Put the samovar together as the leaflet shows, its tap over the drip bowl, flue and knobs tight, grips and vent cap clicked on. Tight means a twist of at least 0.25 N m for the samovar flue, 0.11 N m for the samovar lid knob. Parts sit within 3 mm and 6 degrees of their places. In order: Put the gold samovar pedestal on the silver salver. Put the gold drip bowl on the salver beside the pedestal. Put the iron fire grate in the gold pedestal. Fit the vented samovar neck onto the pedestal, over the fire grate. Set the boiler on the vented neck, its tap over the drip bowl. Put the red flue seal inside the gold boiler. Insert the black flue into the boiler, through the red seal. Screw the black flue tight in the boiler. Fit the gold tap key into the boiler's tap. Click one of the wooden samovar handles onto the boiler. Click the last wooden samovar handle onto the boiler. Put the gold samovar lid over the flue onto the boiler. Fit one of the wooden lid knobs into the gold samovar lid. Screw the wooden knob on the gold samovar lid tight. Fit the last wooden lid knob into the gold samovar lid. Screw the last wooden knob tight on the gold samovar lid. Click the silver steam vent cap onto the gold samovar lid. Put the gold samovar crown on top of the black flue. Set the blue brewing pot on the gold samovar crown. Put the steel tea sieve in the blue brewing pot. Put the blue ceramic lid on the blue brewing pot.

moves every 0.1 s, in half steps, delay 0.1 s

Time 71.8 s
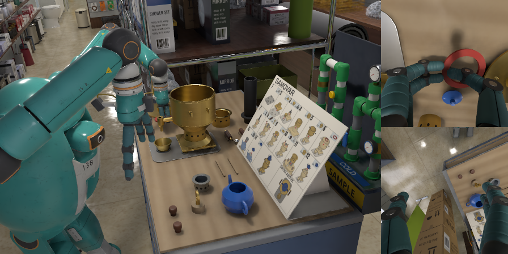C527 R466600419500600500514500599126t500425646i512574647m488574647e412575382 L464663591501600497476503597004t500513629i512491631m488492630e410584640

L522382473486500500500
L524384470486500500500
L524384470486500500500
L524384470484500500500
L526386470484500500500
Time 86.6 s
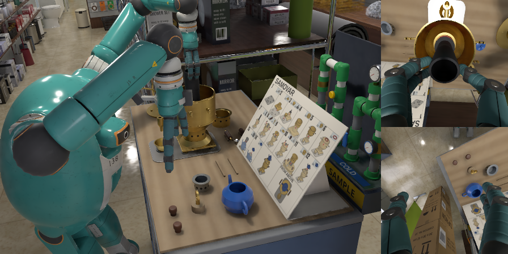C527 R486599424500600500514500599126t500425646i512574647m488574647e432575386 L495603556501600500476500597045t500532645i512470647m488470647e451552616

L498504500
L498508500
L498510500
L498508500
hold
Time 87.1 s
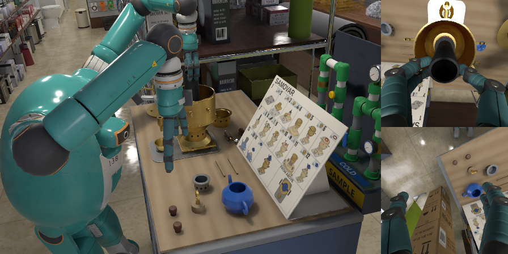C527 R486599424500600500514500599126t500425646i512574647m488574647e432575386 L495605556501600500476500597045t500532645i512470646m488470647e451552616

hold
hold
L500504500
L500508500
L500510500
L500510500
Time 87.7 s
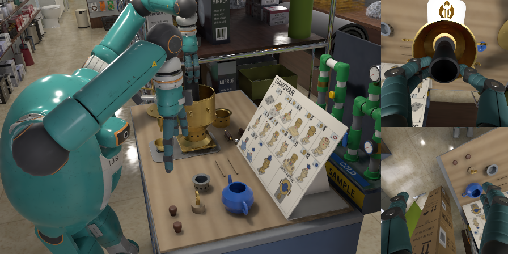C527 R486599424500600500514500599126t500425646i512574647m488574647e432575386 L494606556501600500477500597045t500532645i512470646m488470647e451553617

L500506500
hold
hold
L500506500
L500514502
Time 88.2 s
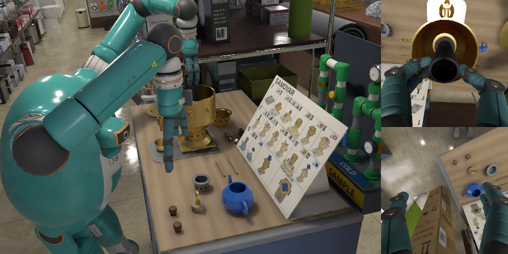C527 R486599424500600500514500599126t500425646i512574647m488574647e432575386 L495608556501600500477500597045t500532645i512470646m488470647e451553617

L500516502
L498514502
L498510500
L500508500
hold
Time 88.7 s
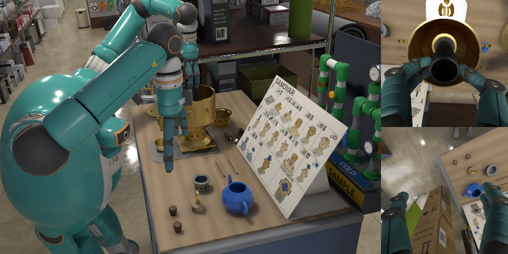C527 R486599424500600500514500599126t500425646i512574647m488574647e432575386 L495612556501600500477501597045t500532645i512470647m488470647e452555618

L500502502500500500500
hold
hold
L500502500500548500500
L500500500500598500500
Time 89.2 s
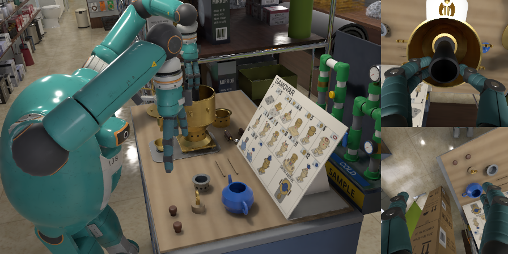C527 R486599424500600500514500599126t500425646i512574647m488574647e432575386 L495612556501600499481501598044t500532645i512470647m488470647e452555618

L500500500500614500500e509514505
L500502500500614500500
L500500500500616500500e506510503
L500500500500616500500
L500500500502614500500
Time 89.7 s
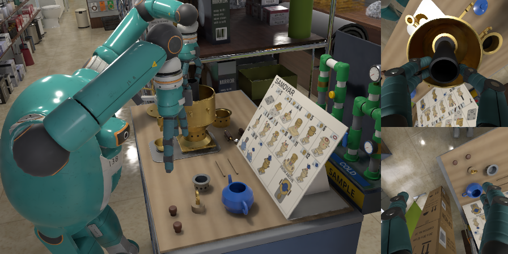C527 R486599424500600500514500599126t500425646i512574647m488574647e433576386 L495612556500600499577501564044t500532645i512470647m488470647e455559619

L498500500500614500500
L498500500500616500500e506510503
L498500500500616500500
L498500500500616500500
L500500500500614500500e508510501
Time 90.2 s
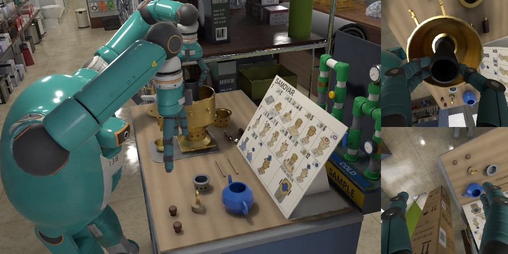C527 R486599424500600500514500599126t500425646i512574647m488574647e432575386 L495612556500600500588500452045t500532645i512471647m488471647e458563620

L500500500500614500500
L498500500500616500500
L498500502500616500500e506512503
L498500502500614500500
L498500500500614500500
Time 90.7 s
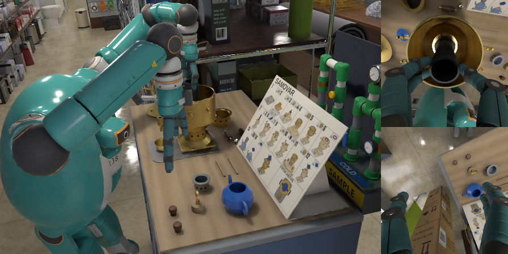C527 R486600424500600500514500599126t500425646i512574647m488574647e433576386 L495612556500600501509501400045t500532645i512471647m488471647e460566620

L500500502500616500500e504508501
L500500502500616500500
L500500500500614500500
L500500502500614500500
L500500502500616500500e505512503
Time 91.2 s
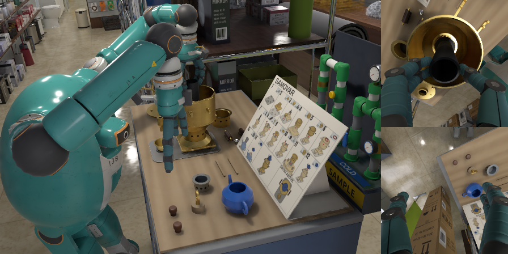C527 R486599424500600500514500599126t500425646i512574647m488574647e432575386 L495612556501600500411501455045t500532645i512471647m488471647e462570621

L500500502500616500500
L500500500500614500500e504510501
L500500500500614500500
L500500500500608500500
L500500500500568500500
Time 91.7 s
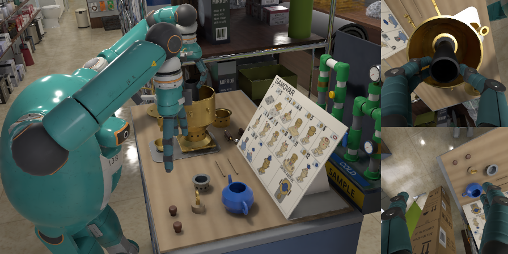C527 R486599424500600500514500599126t500425646i512574647m488574647e432575387 L495612556502600499412502548044t500532645i512471647m488471647e463573622

L500500500500524500500
hold
hold
L500502500500496500500t500488498i500510498m500510498
L500502500500492500500t500496499i500503499m500504499
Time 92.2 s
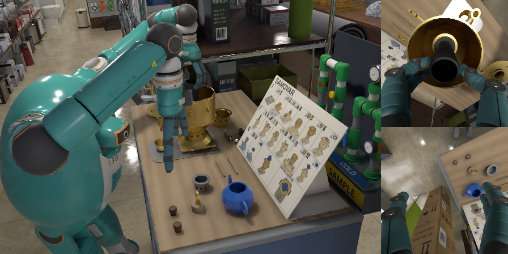C527 R486599424500600500514500599126t500425646i512574647m488574647e432575387 L495613556501600499423502564045t500532645i512471647m488471647e463574622

L500500502500490500500t500501500i500499500m500499500
L500500502500490500500t500502500i500498500m500498500
L500500500500490500500t500503500i500497500m500497500
L500498500500484500500t500504500i500496500m500496500e496490499
L500498500500448500500t500506500i500492500m500492500
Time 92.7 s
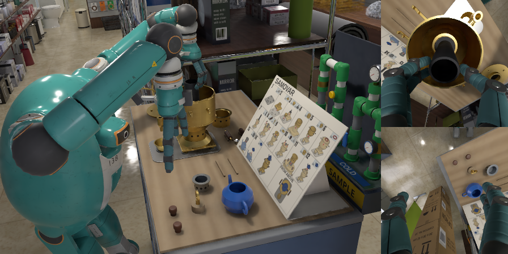C527 R486599424500600500514500599126t500425646i512574647m488574647e432575386 L495613556501600500418501557050t500535645i512468647m488468647e463573622

L498496500500410500500t500504500m500494500
L498496500500392500500i500496500
L500498500500388500500e492482497
L500500500500388500500
L500500500500390500500
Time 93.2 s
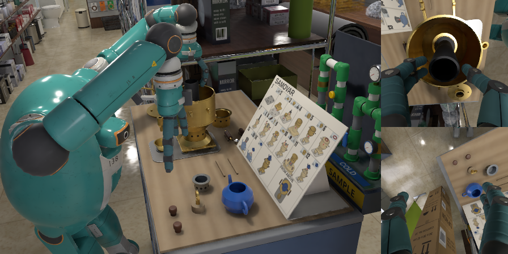C527 R486599424500600500514500599126t500425646i512574647m488574647e432576386 L494612556501600500404501472061t500540645i512461647m488462647e461569621

L500500500500390500500
L500500500500388500500e493484495
L500500500500388500500
L500498498500388498500
L500502500500388500500e494486497
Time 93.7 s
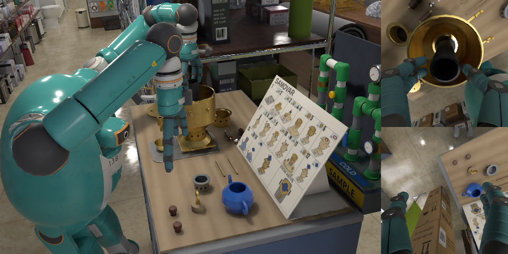C527 R486599424500600500514500599126t500425646i512574647m488574647e432575386 L494612556500600501476501403061t500540645i512461647m488462647e460566620

L500500500500390500500
L500498500500390500500
L500498500500388500500
L500500500500388500500e492484497
L500500500500388500500
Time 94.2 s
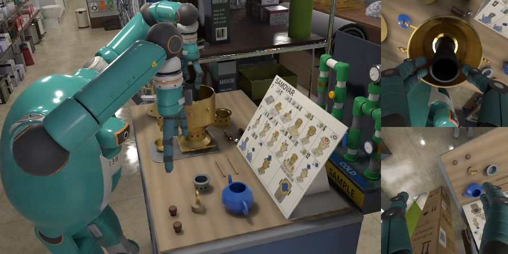C527 R486599424500600500514500599126t500425646i512574647m488574647e432575386 L494612556499600500573501431061t500540645i512461647m488462647e458563620

L500500500500388498500
L500504500500388500500e494488497
Re502506498 L502500500500390500500
L500498500500390500500e491486495
L500504502500388500500
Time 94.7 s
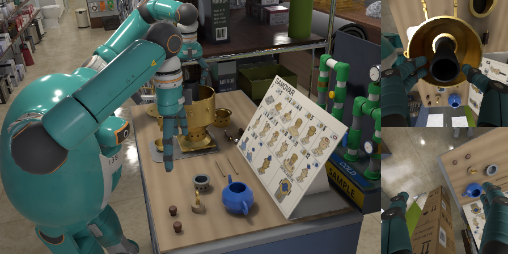C527 R486600424500600500514500599126t500425646i512574647m488574647e433576386 L495612556500600499596501529061t500540645i512461647m488462647e456560619

L500494500500388498500
L500504500500388500500e491486495
L500502500500390500500
L500502500500390500500
L500504500500396500500e489486495
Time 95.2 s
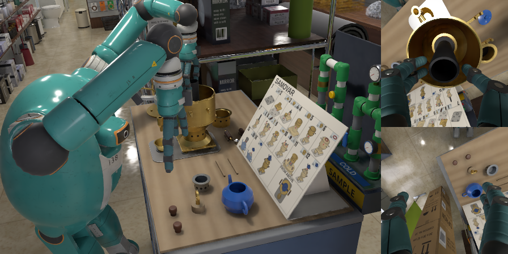C527 R486599424500600500514500599126t500425646i512574647m488574647e432575387 L495612556501600499512501599061t500540645i512461647m488462647e453556618

L500502500500434500500
hold
hold
L500500502500500500500
Lt500496500i500504500m500504500
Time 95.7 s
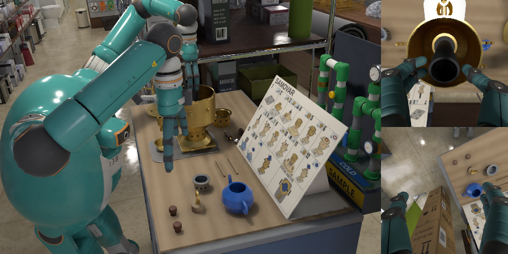C527 R486599424500600500514500599126t500425646i512574647m488574647e433576386 L495613556501600499483501599061t500540645i512461647m488462647e452555618

L500500500500496500500t500495500i500505500m500505500
L500500500500492500500t500495500i500505500m500505500
L500500500500492500500t500495500i500505500m500505500
L500500500500492500500t500495500i500505500m500505500
L500500500500498500500t500496500i500505500m500505500
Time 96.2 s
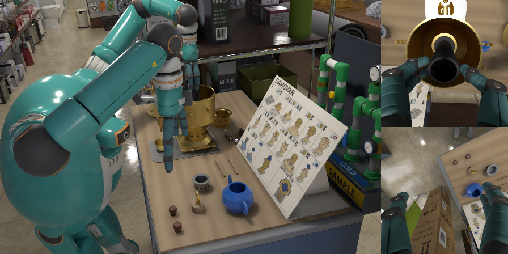C527 R486599424500600500514500599126t500425646i512574647m488574647e433576386 L495613556501600499477501597049t500534645i512467647m488467647e452555618

L500500500500506500500t500499500i500501500m500505500
L500500500500510500500t500497499i500503499m500503499
L500502500500516500500t500490498i500508498m500507498
L500502500500552500500t500483496i500512497m500511497
L500500500500592500500t500483496i500512497m500512497
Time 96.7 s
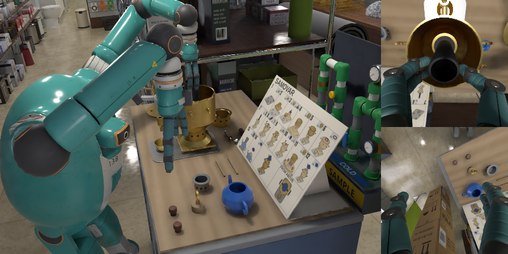C527 R486599424500600500514500599126t500425646i512574647m488574647e433576386 L495613556501600499489501599045t500532645i512469646m488470646e453556618

L500500500500610500500i500513497m500513497e505510505
L498500500500614500500
L498500500500614500500
L498500500500614502500t500483495
L498500500500614502500e510510501
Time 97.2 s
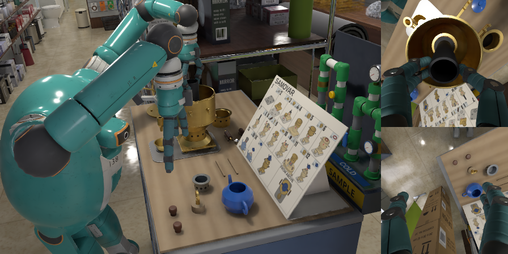C527 R486599424500600500514500599126t500425646i512574647m488574647e433576386 L495613556500600499580500560044t500531645i512470646m488470646e455560619

L498500500500614500500
L498500500500614500500
L498500502500614500500e508512501
L498500502500614500500
L498500502500614500500
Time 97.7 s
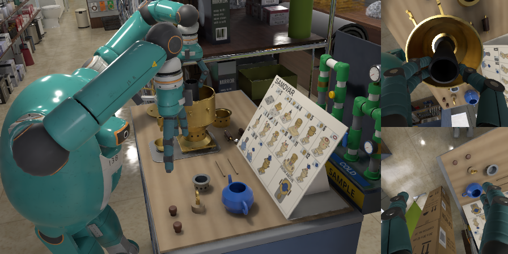C527 R486600424500600500514500599126t500425646i512574647m488574647e433576386 L495613556500600500591500459044t500531645i512470646m488470646e457563620

L498500502502614500500e506510501
L498500502502614500500
L498500502500614500500
L499500504500614502500e505510503
L501500504500614500500
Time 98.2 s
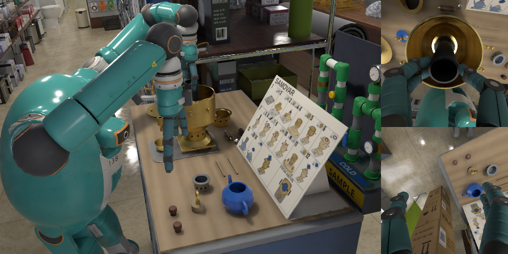C527 R486599424500600500514500599126t500425646i512574647m488574647e432576386 L494613556500600500496500400044t500531645i512470646m488471646e459566621

L500500502500614500500
L500500502500614500500
L500500502502614500500e506510501
L500500502502614500500
L500500502500614500500e506512501
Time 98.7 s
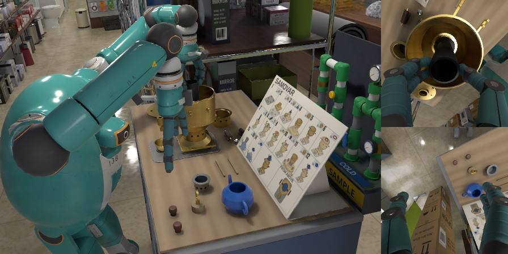C527 R486599424500600500514500599126t500425646i512574647m488574647e433576386 L494613556501600501410501456044t500531645i512470646m488471646e461570621

L502500502500614500500
L502500502500614500500e504506499
L500500500500614500500
L500500500500606500500
L500500500500566500500
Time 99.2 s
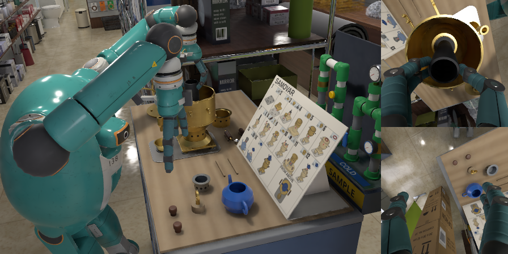C527 R486599424500600500514500599126t500425646i512574647m488574647e433576386 L494613556501600500413501548044t500531645i512470646m488470646e463573622

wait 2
L500500500500500500500
hold
Lt500487497i500509498m500509498
L500500500500496500500t500496499i500503499m500503499
L500500500500492500500t500501500i500499500m500499500
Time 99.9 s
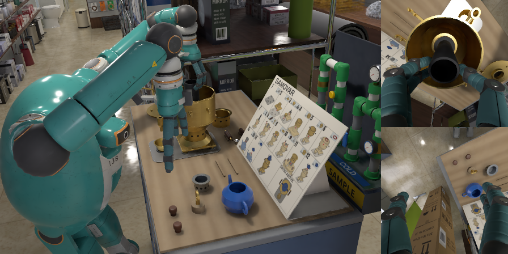C527 R486599424500600500514500599126t500425646i512574647m488574647e433576386 L494613556501600500423501564044t500531645i512470646m488470646e463573622

L500500500500492500500t500502500i500498500m500498500
L500498500500492500500t500503500i500497500m500497500
L500498500500490500500t500504500i500496500m500496500
L500498500500482500500t500507500i500493500m500493500
L500498500500448500500i500495500
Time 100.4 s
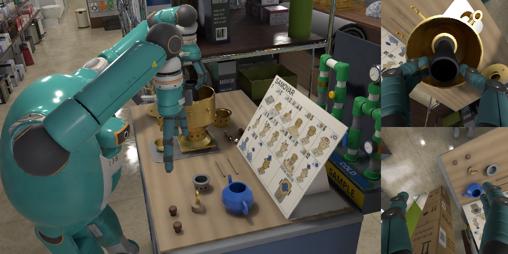C527 R486599424500600500514500599126t500425646i512574647m488574647e433576386 L494613556501600500416501555055t500537645i512465646m488465646e463573622

L500498500500410500500e490482499
L500498500500392500500
L500498500500390498500
L500500500500388498500
L500500500500388500500e492486499
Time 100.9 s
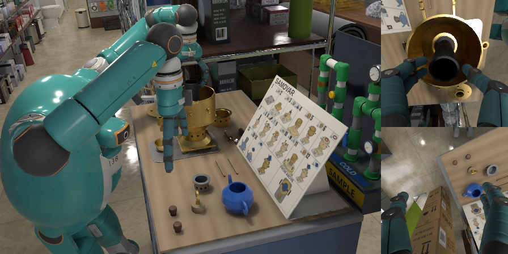C527 R486599424500600500514500599126t500425646i512574647m488574647e433576386 L495612556501600501404502473062t500540645i512462646m488461646e461570621

L500500500500388500500
L500498500500388500500
L500500498500390500500
L500500498500390498500e492484497
L500500500500388498500
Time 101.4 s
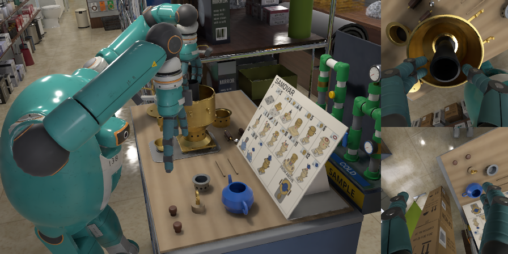C527 R486599424500600500514500599126t500425646i512574647m488574647e433576386 L495612556500600501476501403062t500540645i512462646m488461646e460566620

L500500500500388500500
L500500500500388500500e494488499
L500500500500388500500
L500500500500388500500
L500500500500390500500e492486499
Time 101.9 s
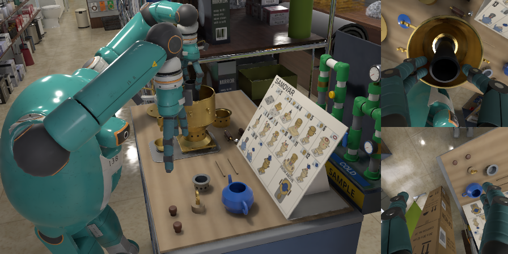C527 R486599424500600500514500599126t500425646i512574647m488574647e433576386 L494612556499600501573501431062t500540645i512462646m488461646e458563620

L500500500500390500500
L500498500500388498500
Re502502500 L500502500500388500500e490486497
L500500502500388500500
L500500500500388500500
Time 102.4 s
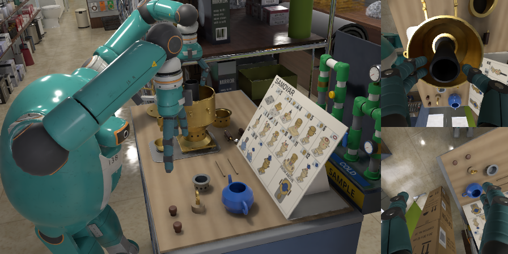C527 R486599424500600500514500599126t500425646i512574647m488574647e432575387 L494613556500600500596500529062t500540645i512462646m488461646e455559619

L500498500500390500500
L500500500500390500500e491486495
L500502500500388500500
L500504500500388500500e487484496
L500506502500396500500
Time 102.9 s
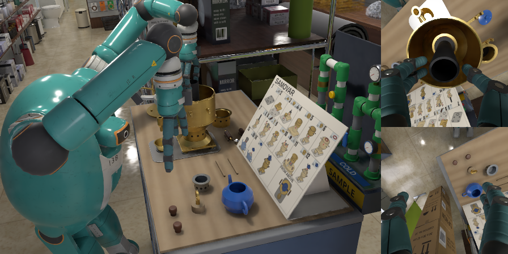C527 R486599424500600500514500599126t500425646i512574647m488574647e432575387 L494613556500600499522501598062t500540645i512462646m488461646e453556618

L500502500500436500500
L500496500500478498500
hold
L500500500500500500500
Lt500496500i500504500m500504500
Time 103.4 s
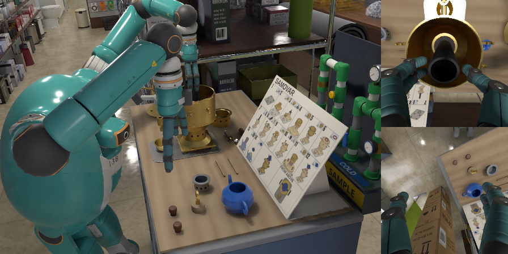C527 R486599424500600500514500599126t500425646i512574647m488574647e433576386 L495613556501600499483501598062t500540645i512462646m488461646e452555618

L500500500500496500500t500495500i500505500m500505500
L500500500500492500500t500495500m500505500
L500500500500492500500t500495500i500505500m500505500
L500500500500492500500t500495500i500505500m500505500
L500500500500498500500t500495500m500505500
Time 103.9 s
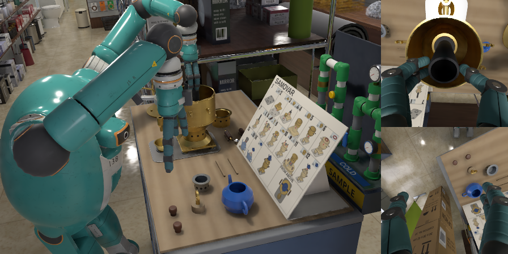C527 R486599424500600500514500599126t500425646i512574647m488574647e433576386 L495613556501600499477501597048t500533645i512468646m488468647e452555618

L500500500500506500500t500495500i500500501m500505500
L500500500500510500500t500498500i500501500m500502500
L500502500500516500500t500492498i500507499m500506499
L500502500500552500500t500486496i500512497m500511497
L500500500500592502500t500484496i500513497m500513497e506508503
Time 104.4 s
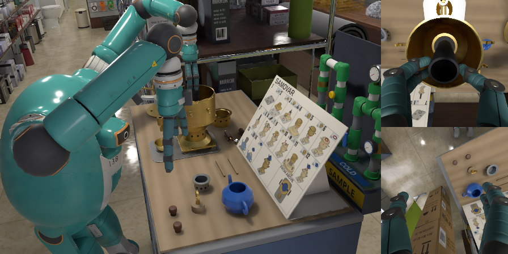C527 R486599424500600500514500599126t500425646i512574647m488574647e433576386 L495613556501600499497501600045t500531645i512470646m488470646e452556618

L500500500500610502500t500483496i500513497m500513497
L500500500500614500500i500513497
L498500500500614500500
L498500500500614500500e506510503
L498500500500614500500
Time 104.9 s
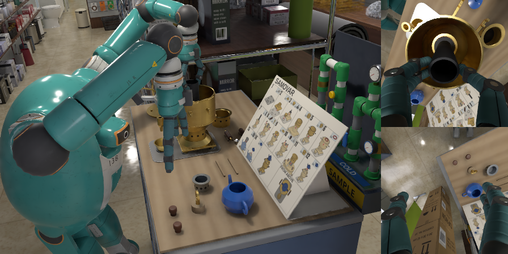C527 R486599424500600500514500599126t500425646i512574647m488574647e432575387 L495613556500600499586501551044t500531645i512470646m488470646e455559619

L498500500500614500500
L498500500500614500500
L498500500500614500500e506510501
L498500502500614500500
L498500502500614500500
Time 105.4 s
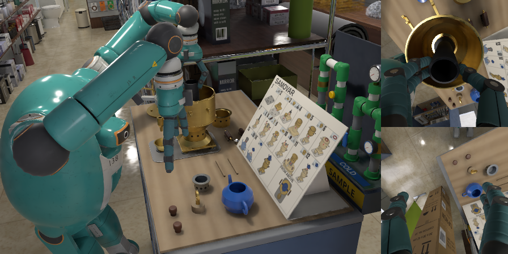C527 R486600424500600500514500599126t500425646i512574647m488574647e433576386 L495613556500600500586500449044t500531645i512470646m488471646e457563620

L498500502502614500500e506510501
L498500502502614500500
L498502502500614500500
L498500502500614502500e505512505
L498500502502614502500
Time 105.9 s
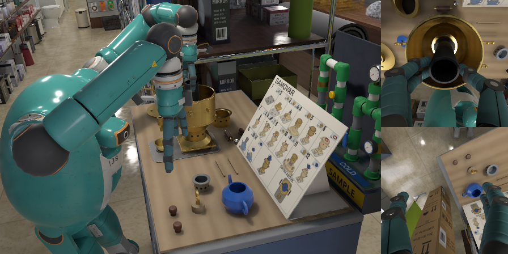C527 R486599424500600500514500599126t500425646i512574647m488574647e432575386 L494613556500600501485501401044t500531645i512471646m488471646e459566621

L500500502502614500500
L500500502500614500500e503508504
L500500502500614500500
L500500502500614500500
L500502502500614500500
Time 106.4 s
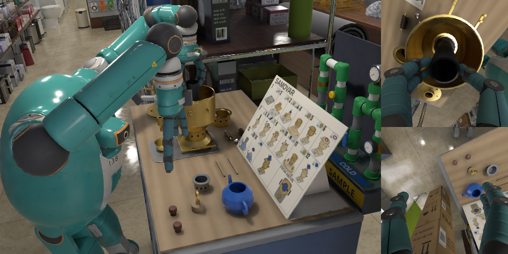C527 R486599424500600500514500599126t500425646i512574647m488574647e432575386 L494613556501600500410501456044t500531645i512470646m488471646e461570621

L500500502500614500500e506512501
L500500502500614500500
L500500500500612500500e504506499
L500502500500606500500
L500500500500566500500
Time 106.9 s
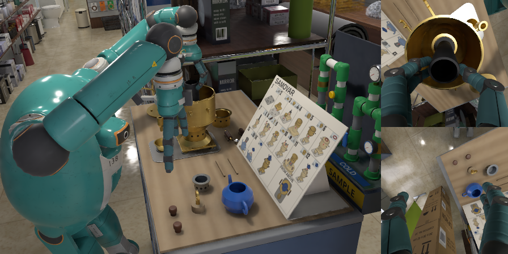C527 R486599424500600500514500599126t500425646i512574647m488574647e432575386 L494614556501600500417501556044t500531645i512470646m488471646e463573622

L500500500500524500500
hold
hold
L500500500500496500500t500487497i500509498m500509498
L500500500500492500500t500496499i500503499m500503499
